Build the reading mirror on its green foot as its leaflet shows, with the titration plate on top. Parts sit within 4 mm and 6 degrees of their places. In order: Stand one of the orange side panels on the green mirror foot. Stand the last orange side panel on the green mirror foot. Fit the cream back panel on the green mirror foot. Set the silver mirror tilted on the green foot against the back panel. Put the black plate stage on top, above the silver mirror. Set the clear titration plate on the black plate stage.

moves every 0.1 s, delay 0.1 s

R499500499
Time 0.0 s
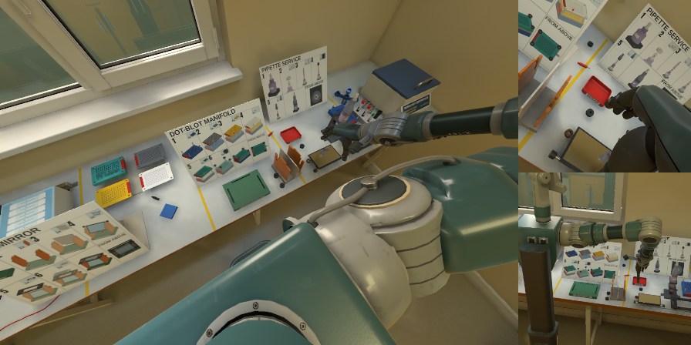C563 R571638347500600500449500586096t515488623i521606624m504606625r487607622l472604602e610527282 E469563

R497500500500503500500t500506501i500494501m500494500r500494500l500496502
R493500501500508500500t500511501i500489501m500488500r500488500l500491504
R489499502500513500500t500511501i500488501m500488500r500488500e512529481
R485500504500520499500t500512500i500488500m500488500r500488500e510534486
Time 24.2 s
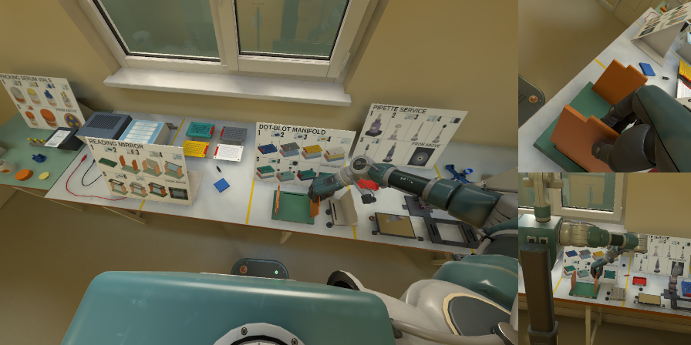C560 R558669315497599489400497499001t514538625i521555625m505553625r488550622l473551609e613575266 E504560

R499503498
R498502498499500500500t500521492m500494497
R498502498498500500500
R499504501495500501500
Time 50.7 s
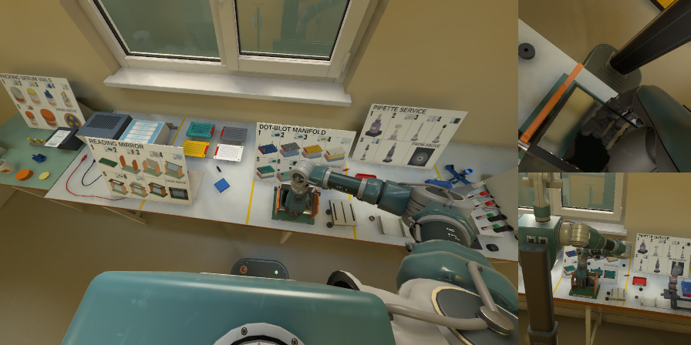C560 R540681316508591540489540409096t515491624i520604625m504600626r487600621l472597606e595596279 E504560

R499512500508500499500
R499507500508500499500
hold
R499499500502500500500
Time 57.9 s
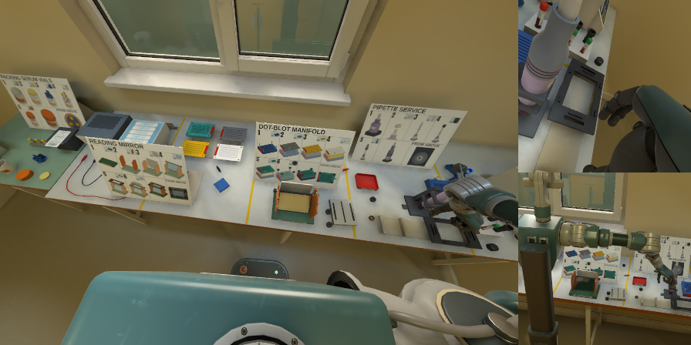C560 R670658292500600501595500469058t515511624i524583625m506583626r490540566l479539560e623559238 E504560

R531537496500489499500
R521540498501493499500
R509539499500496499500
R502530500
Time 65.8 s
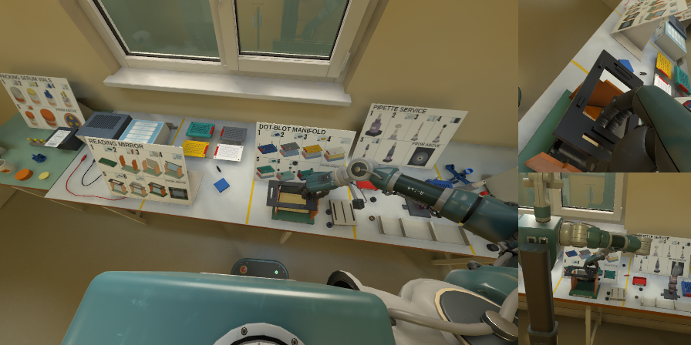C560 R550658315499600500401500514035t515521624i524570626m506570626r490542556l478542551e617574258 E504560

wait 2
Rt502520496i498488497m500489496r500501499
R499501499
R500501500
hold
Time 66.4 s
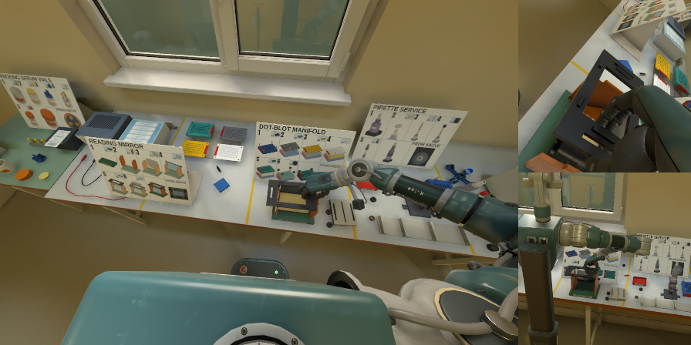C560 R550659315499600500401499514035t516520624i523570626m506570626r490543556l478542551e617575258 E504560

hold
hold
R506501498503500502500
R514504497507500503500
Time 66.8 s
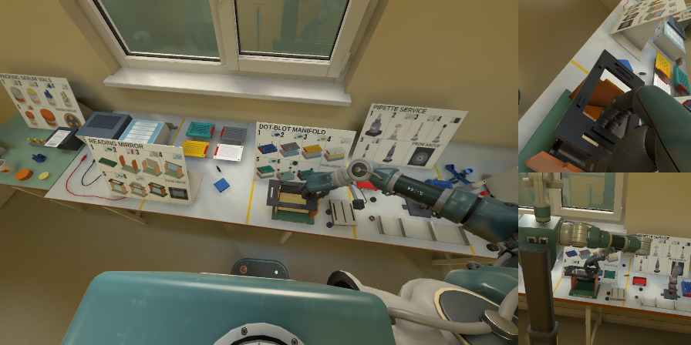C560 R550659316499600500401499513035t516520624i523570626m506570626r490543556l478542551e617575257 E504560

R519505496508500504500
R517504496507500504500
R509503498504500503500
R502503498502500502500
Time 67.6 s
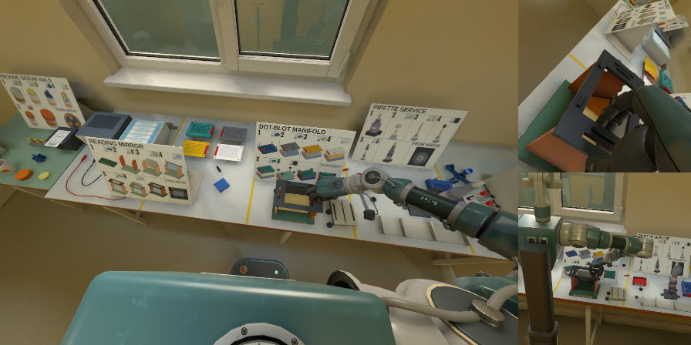C560 R557663315492599511401491513035t516520624i523570626m506570626r490543556l478542551e619574251 E504560

R499503502494499502500
R499503502491499503500
R499503501493500502500t500520496i499488497
R500502499
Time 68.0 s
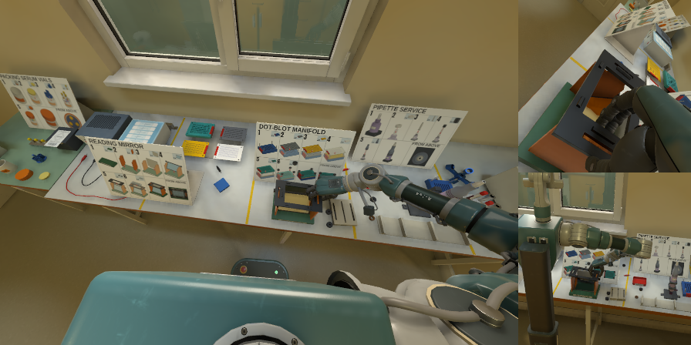C560 R558665316488599502402488513035t516520624i523570626m506570626r490543556l478542551e617577254 E504560

R500501498
hold
hold
R498499499
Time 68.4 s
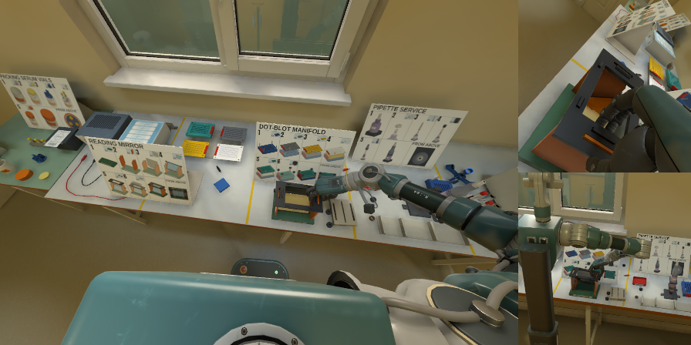C560 R558665316488599501402488513035t515520624i523570626m506570626r490543556l478542551e617577254 E504560

hold
R498499499500501500500
R498500499500502499500
R498500499500501498500t502521495i499489497
R498500499500500497500e500496504
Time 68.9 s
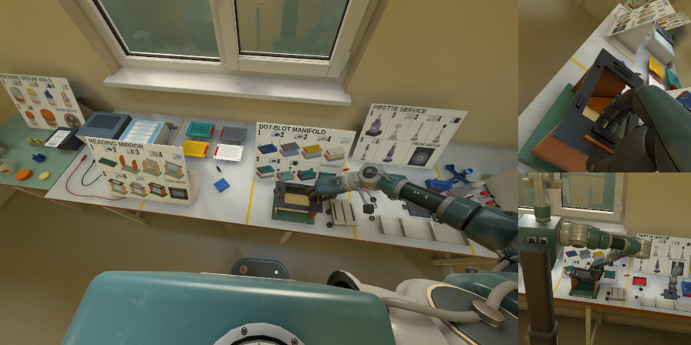C560 R557665316489599501402489515035t514520624i523570626m506570626r490543556l478542551e617577254 E504560

R498500499499500497500
R498499500499500497500
R499500499500500497500
R499500499500501497500
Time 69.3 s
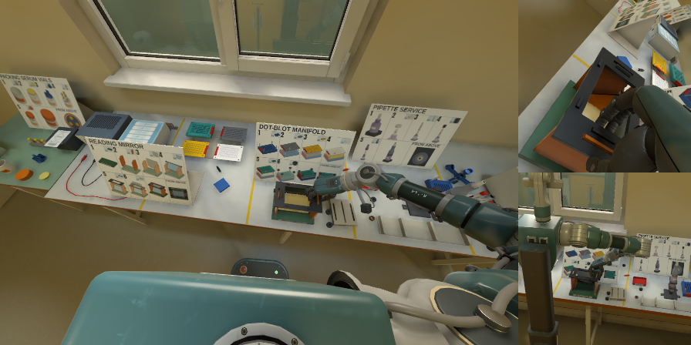C560 R557666316494600500401494515035t514520624i524569626m506570625r490543556l478542551e617576256 E504560

R499500499500501497500
R498500499500500497500
R498501499
R499501499499500498500
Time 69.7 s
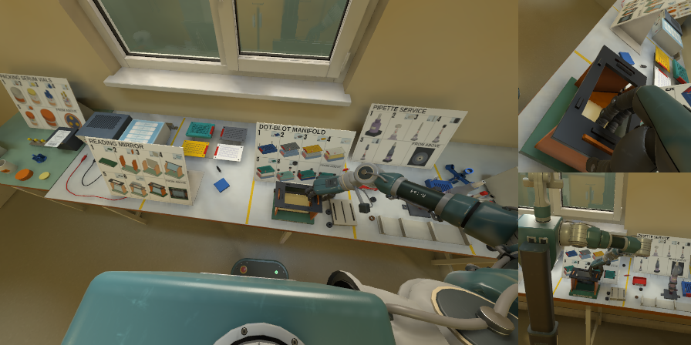C560 R557666316497600500401497515035t514520624i524569625m506569625r490543556l478542551e617576257 E504560

R499501499t503521495m499491497
R499500499500500499500
hold
hold
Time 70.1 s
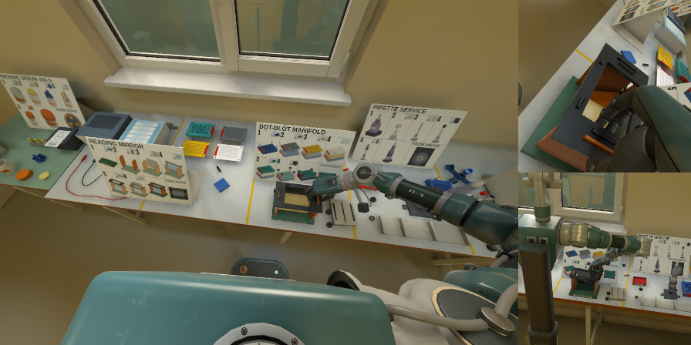C560 R557666316498600500401498515035t515519625i524568625m506569625r490543556l478542551e617576257 E504560

R499499499500500500500
R498498499499500501500
R498499500499501501500
hold
R499499500500501498500
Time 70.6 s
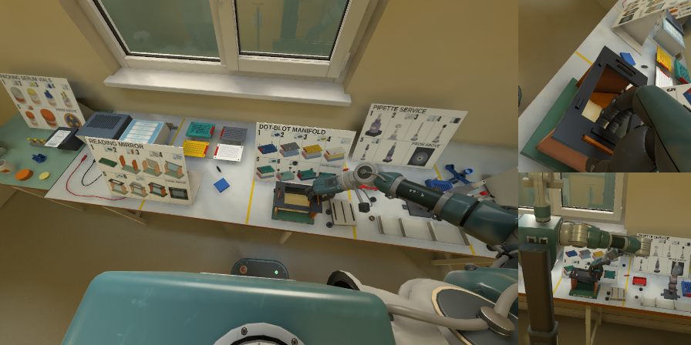C560 R557666316496600499401497515035t515519625i524569625m506569625r490543556l478542551e616576257 E504560

R498499499500501497500
R498499499500501496500
R498499499500501496500
R498499500500501496500
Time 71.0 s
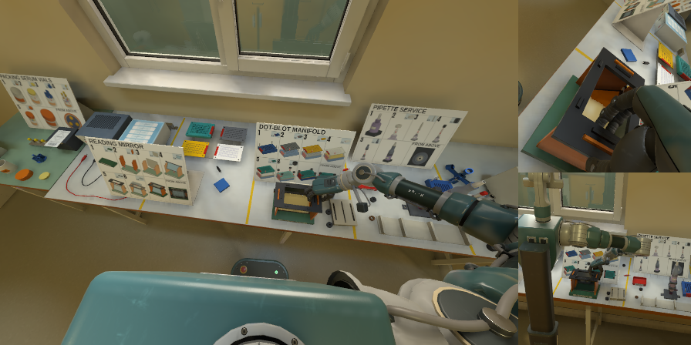C560 R557666316500600498401500517035t515520624i524569625m506569625r490543556l478542551e616576257 E504560

R498500499499500497500
R498501499499499497500
R499501499500499497500
R499501499500500498500
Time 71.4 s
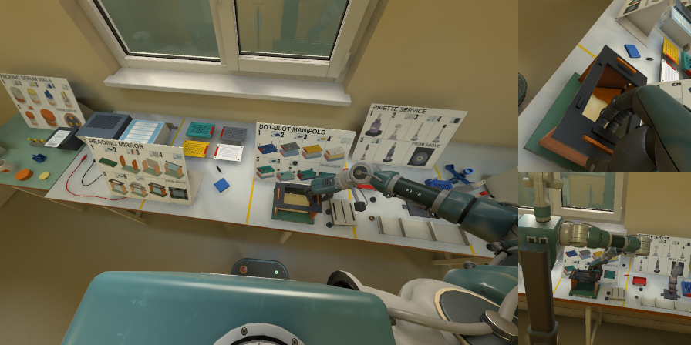C560 R557666316504600498401505516035t515519624i524569625m506569625r490543556l478542551e616575259 E504560

Rt503522495m500492498
R499500499
hold
Rt502517497i499493498m500494499
Rt501506499i500497499m500498499
R499499499t500499500i500501500m500501500
Rt500499500i500501500
Rt500499500i500502500m500502500
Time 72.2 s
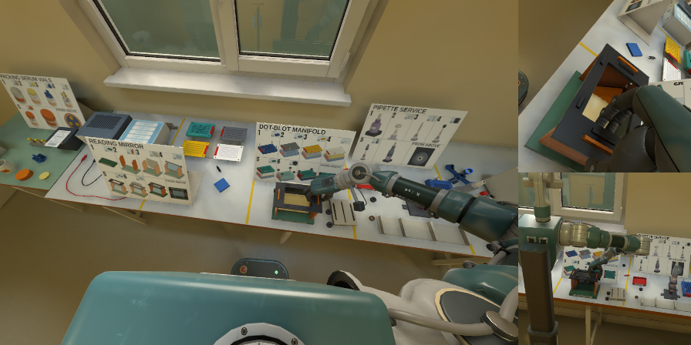C560 R557667316506600497402506516038t515517625i524570625m506570625r490543556l478542551e616575259 E504560

Rt500498500i500502500m500502500
Rt500495500i500507500m500506500r500499501l500499501
Ri500509500m500508500r500499502
Rt500498499r500499505l500499504
Rr500499504
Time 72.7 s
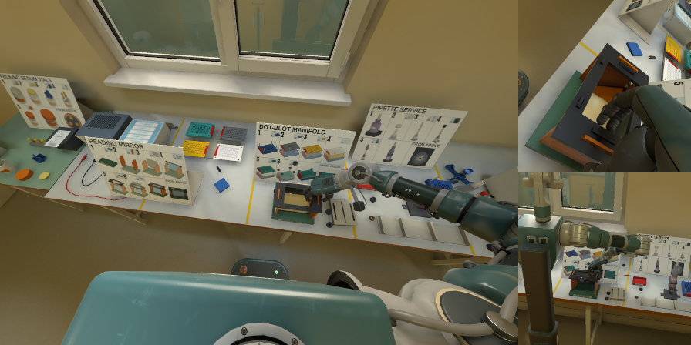C560 R557667316506600497402506516049t515513625i524577625m506577625r490542557l478541551e616575259 E504560

Rt500501500r500499507l501499506 E505498
Rm500501500 E525491
Rr500499504l501499504 E556480
Rr500500502 E592468
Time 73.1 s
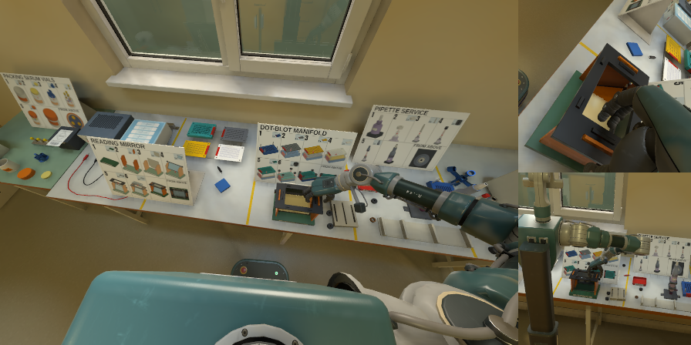C559 R561667313506600497402506521052t515513624i524580625m506580625r490540565l478539558e617575253 E507559

E621458
E636452
E635452
E617458
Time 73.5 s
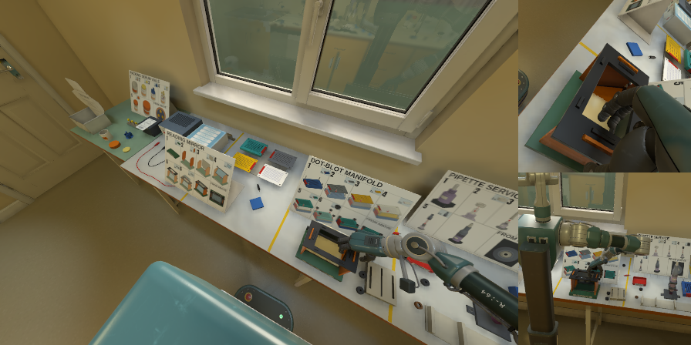C551 R586669280504600495418506557052t515513624i524580625m506580625r490540566l479539559e615578203 E530551

E585470
hold
hold
hold
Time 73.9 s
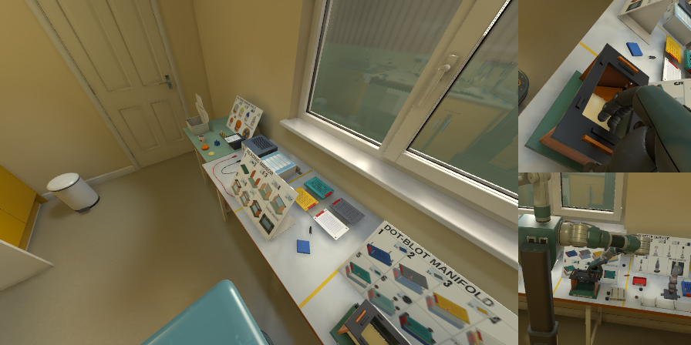C542 R598672239502600494448506585052t515513624i524580625m506580625r490540566l479539559e593580157 E553543

hold
hold
hold
hold
R499489500
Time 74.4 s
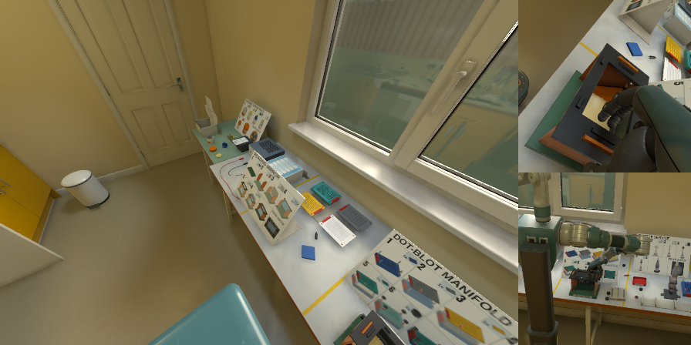C542 R598672236502600494451506587052t515513624i524580625m506580625r490540566l479539559e591581155 E555542

R499478501t500497500i500503500m500503500
R501469501500501499500t500491500i500509500m500508500
R503465501499502499500t500486500i500513500m500513500
R508456503499503499500t500484500i500513501m500516501
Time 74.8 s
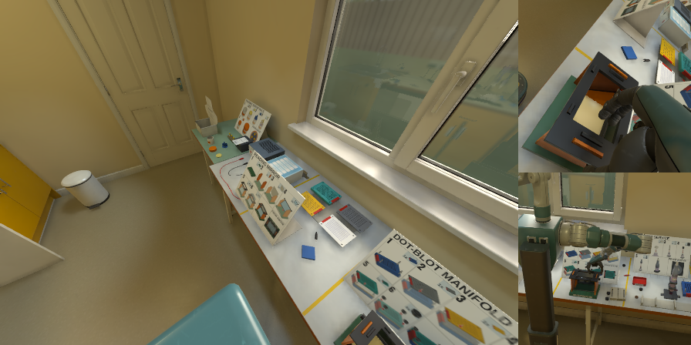C542 R599663236502600494451507587063t515508625i524586625m506586625r490540566l479539559e591577152 E555542

R514446506499505499500t500484499i500515500m500517501
R521441508498507499500t500489499i500511499m500511500
R528440510497509498500
R535445513497511497500
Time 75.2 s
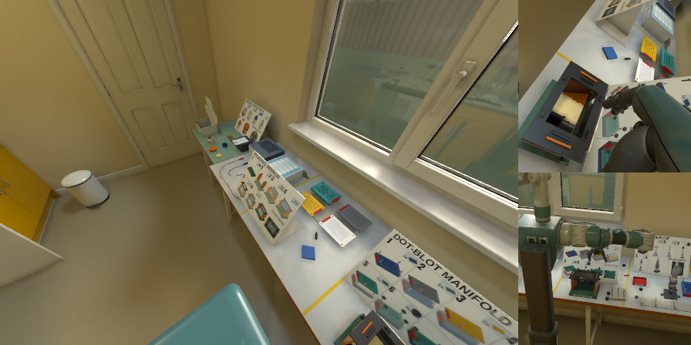C542 R606642239503600491458509590096t515490624i524604625m506604626r490540566l479539559e590571150 E555542

R542451516496512497500
R549460519496514497500e517490525
R554468521495515497500e519493532
R558478522495516496500e519494536
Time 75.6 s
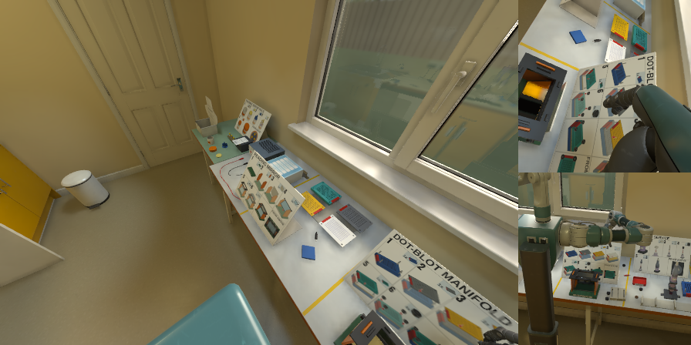C542 R628622246505599484479516596096t515489623i524605625m506605625r490540566l479539559e597566159 E555542

R560485523495516496500e520497544
R562490523494516495500
R561493523494515495500
R557495522495515495500
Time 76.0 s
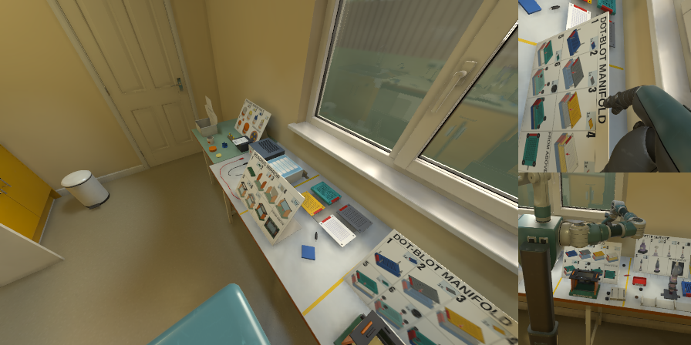C542 R650617253505597477499524597096t515489623i524605625m506605625r490540566l479539559e603564173 E555542

R552496520496513495500
R539497514496510496500
R526498509497507497500
R512499504
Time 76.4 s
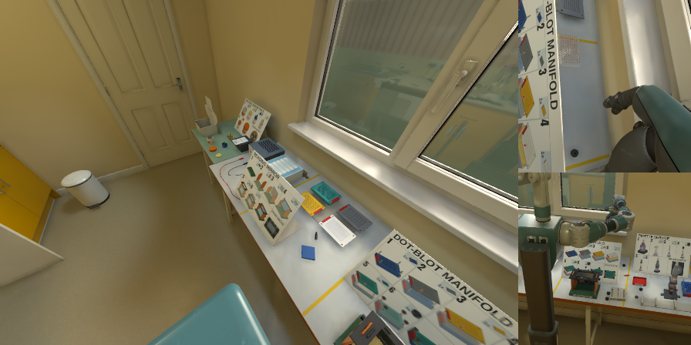C542 R670615260504595470517529594096t515489623i524605625m506605625r490540566l479539559e607562196 E555542

R504500501
R500500500500500499500
hold
hold
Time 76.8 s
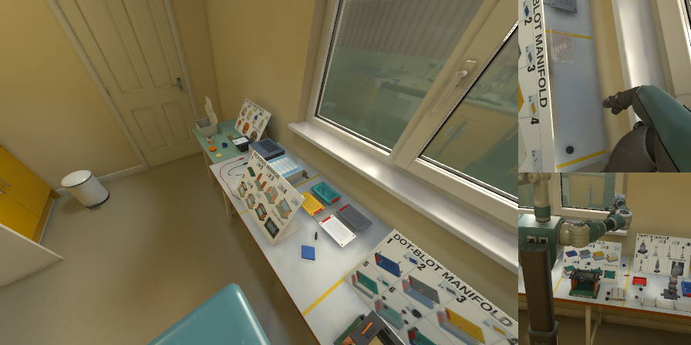C542 R672616260505595470518529594096t515489623i524605625m506605625r490540566l479539559e607562198 E555542

hold
R497500500
hold
E495501
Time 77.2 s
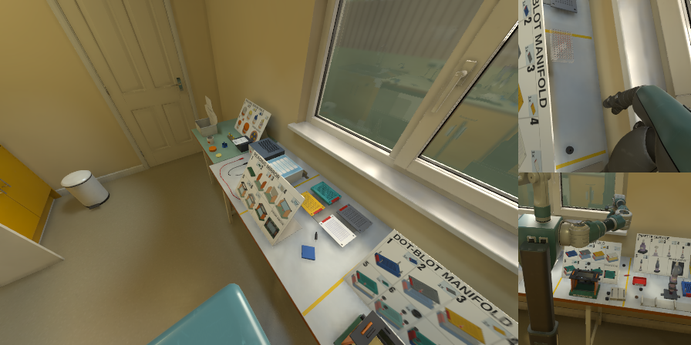C542 R672616260505595469518529594096t515489623i524605625m506605625r490540566l479539559e607562198 E555542

E479502
E454505
E424509
E395512
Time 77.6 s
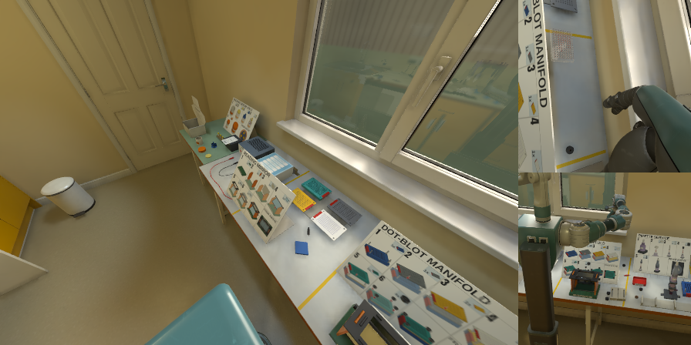C543 R666615285509595471505529596096t515489623i524605625m506605625r490540566l479539559e611562214 E547543

E369515
E348517
E332519
E323521
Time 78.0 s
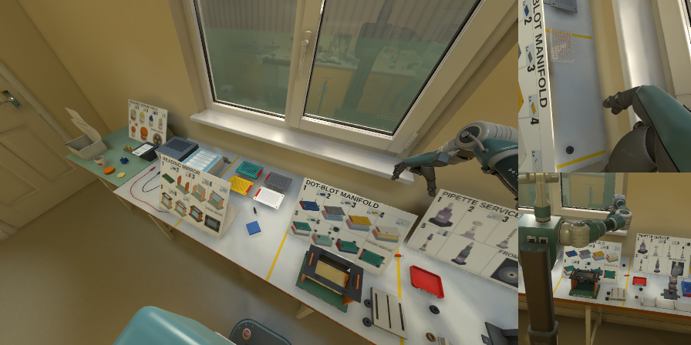C546 R621614358522595478459529587096t515489623i524605625m506605625r490540566l479539559e605561269 E519546

E320521
E324520
E335519
E353517
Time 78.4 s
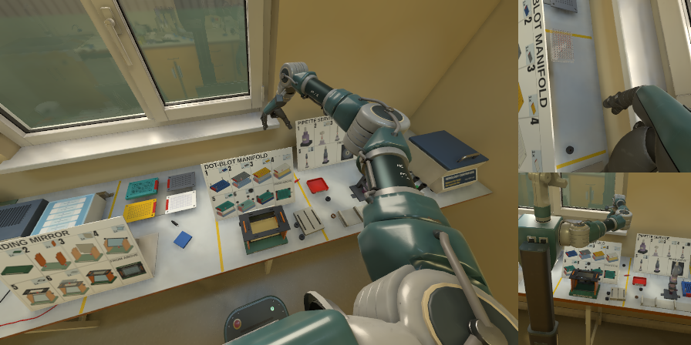C551 R504613409531595499412529537096t515489623i524605625m506605625r490540566l479539559e552559333 E476551

E376515
E404511
E435507
hold
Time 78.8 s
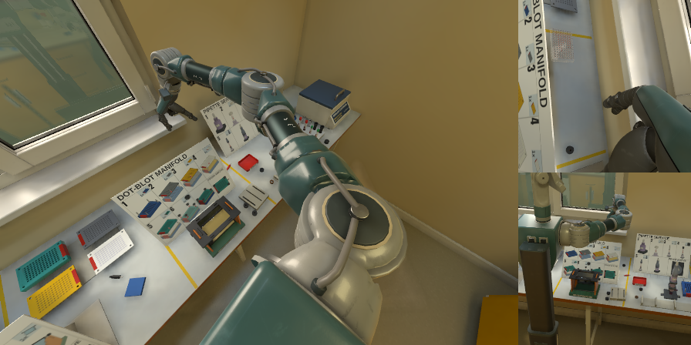C555 R412612387527595515405529486096t515489623i524605625m506605625r490540566l479539559e493558347 E445555

hold
hold
hold
hold
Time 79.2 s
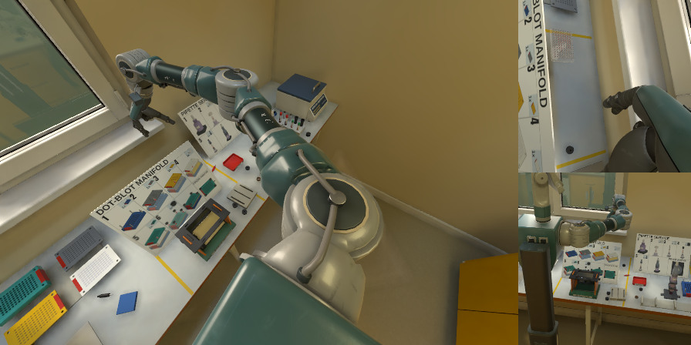C555 R404612382526595517406529480096t515489623i524605625m506605625r490540566l479539559e486558347 E442555

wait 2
Rt500499500i500501500
Rt500494498i499508497m500504498r500500503l500500501
Rt500486493i498515491m499511494r498507526l501499512
Rt501481488i498522485m498520487r496538547l497517538
Rt500483487i498516488m498520486r497573538l493558540
Rt501489490i499510491r499574513l488581512
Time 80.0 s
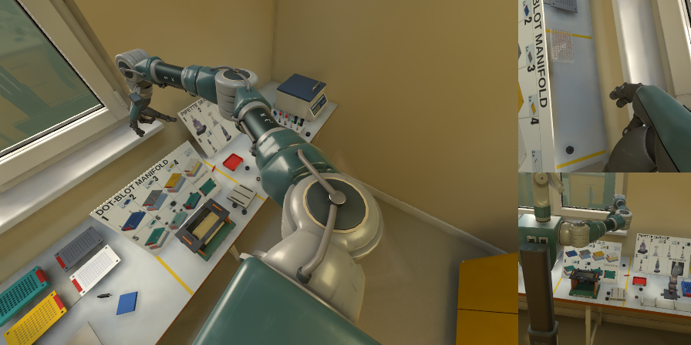C555 R404612382526595517406529480096t515469612i522626612m505624613r488578614l475558600e486558347 E442555

Rt499495495m499506495r499551491l491564486
Rt498498498r501522491l498531479
Rt500499499i500501499m500501499r500510494
R505499497500498500500t501502502i500499501m500499501r500500501l503501499
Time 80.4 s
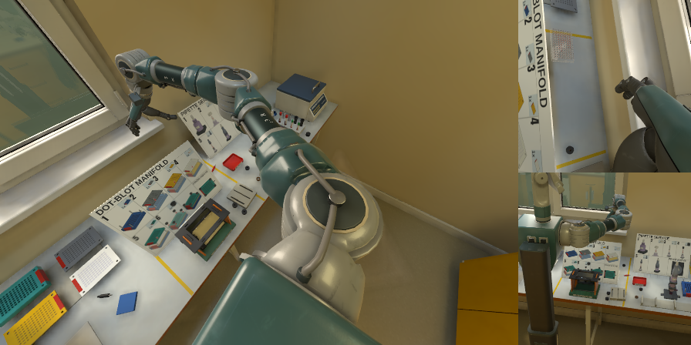C555 R404612382526595517406529480096t514464607i521629608m504630609r488628606l468623586e486558347 E442555

R514500495500493499500t501503502i500497502m500498501
R527501492500486499500t500501501i500498502r500500501l501500500
R539502489500478499500t500502501r500499501l500499501
R549502486499473498500t500506504i500497502m500498501
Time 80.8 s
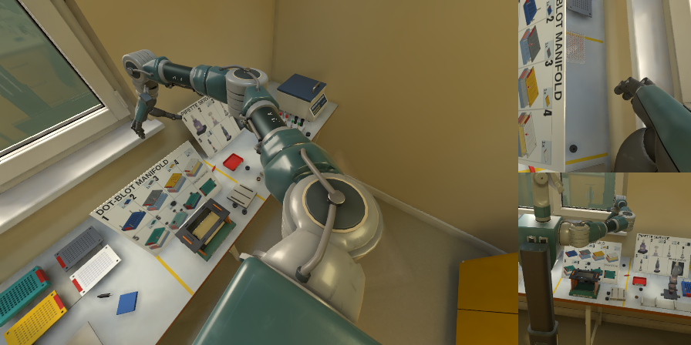C555 R411612381525595520410530468096t515466609i521627609m504628609r488628607l470623586e492558349 E442555

R554502485499470498500t500501501i500499501m500501500r500499501
R556502484499469497500t500503502i500496502m500499501
R556503485499469497500t500498499i500501500l500501499
R556503485498469497500t500501500i500499500m500499500l501500500
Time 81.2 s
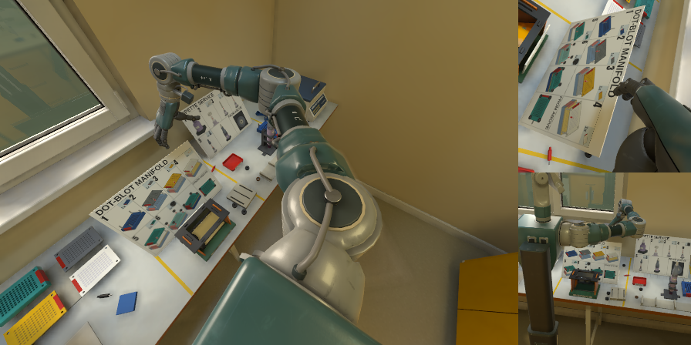C555 R432613375517594529432532434096t515469611i521624611m504628610r488627608l470622587e511560353 E442555

R556503485498468497500t500498499i500501499m500499501l500500501
R557503486499468497500
R557503486499468498500
R557503486499469498500
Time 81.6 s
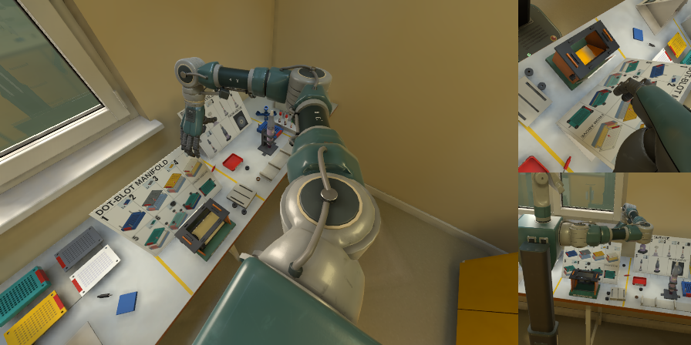C555 R457615369505594533473533410096t515468610i521625610m504627611r488627608l470621588e533559352 E442555

R557503485498469497500
R555503486499469497500
R551503488499471497500
R544502490499476497500
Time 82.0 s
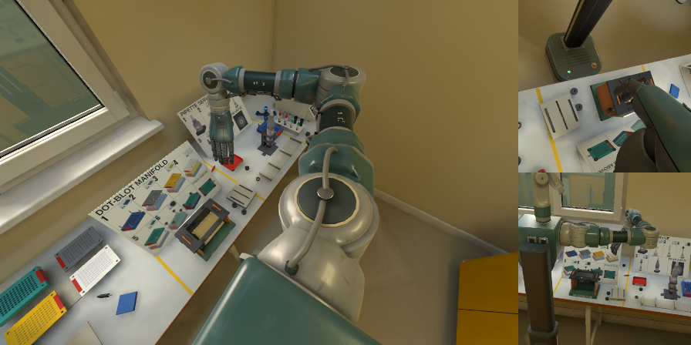C555 R478616364493595532514533407096t515468610i521625610m504626611r488627608l470621589e549556347 E442555

R533501492499482498500
R520501494499489499500
R509500497500495499500
R502500498
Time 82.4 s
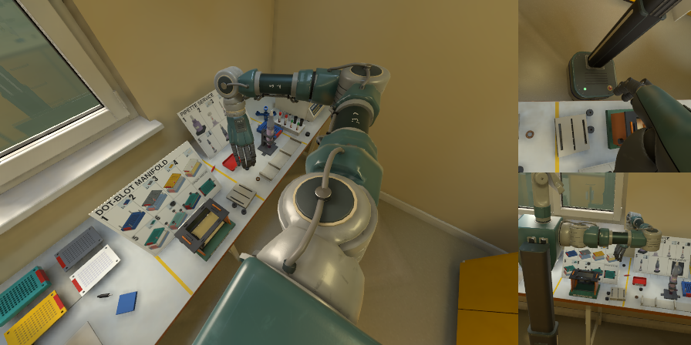C555 R487617362489595529531531410096t515468610i521625610m504626611r488627608l470621589e555555345 E442555

hold
hold
B501501502
B505504509
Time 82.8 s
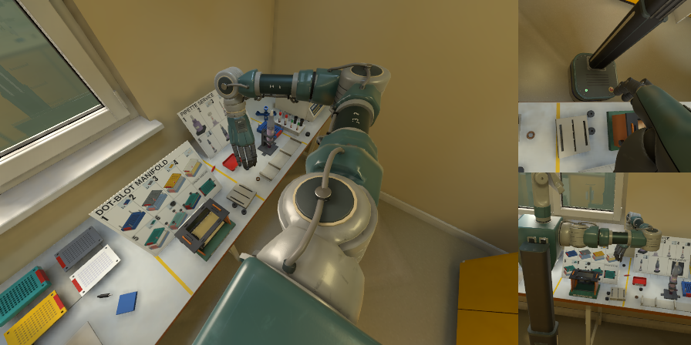C555 R487617362490595530532531411096t515468610i521625610m504626611r488627608l470621589e555555345 E442555

B511510520
B517517532
B523523543
B528528554
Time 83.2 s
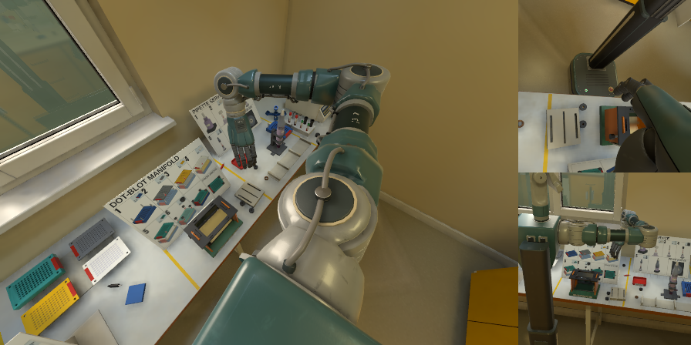C555 R487617362489595530532531411096t515468610i521625610m504626611r488627608l470621589e554555344 E442555

B532533562
B535537570
B538540575
B540543580
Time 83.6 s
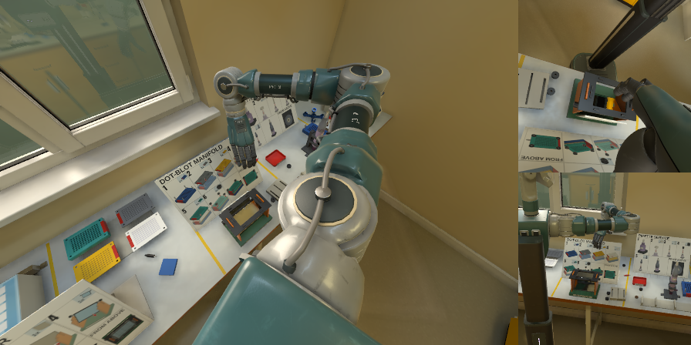C555 R487617362490595530532531410096t515468610i521625610m504626611r488627608l470621589e555555344 E442555

B542545583
B542545585
B542545584
B541544582
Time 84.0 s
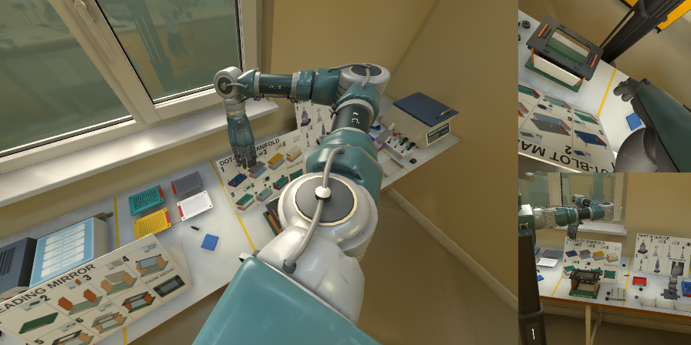C555 R487617362490595530532531410096t515468610i521625610m504626611r488627608l470621589e562555343 E442555

B539542578
B536538573
B533534565
B530530557
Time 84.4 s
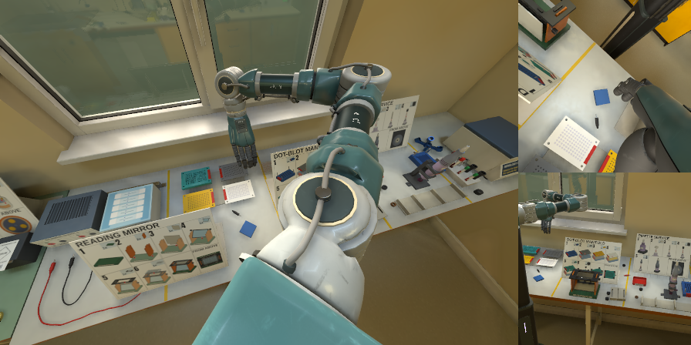C555 R488617362490595530532531410096t515468610i521625610m504626611r488627608l470621589e562555344 E442555

B525525548
B520519538
B514513527
B508507515
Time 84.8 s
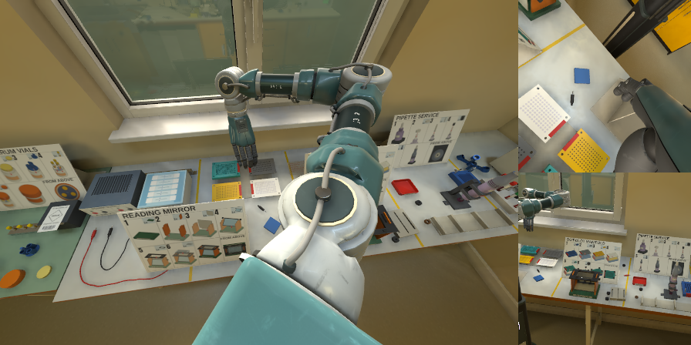C555 R488617362490595530532531410096t515468610i521625610m504626611r488627608l470621589e559555344 E442555

hold
hold
hold
hold
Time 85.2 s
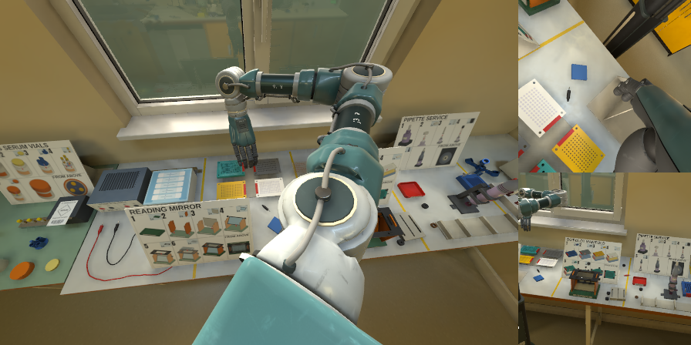C555 R488617362490595530532531410096t515468610i521625610m504626611r488627608l470621589e556555344 E442555

hold
hold
hold
hold
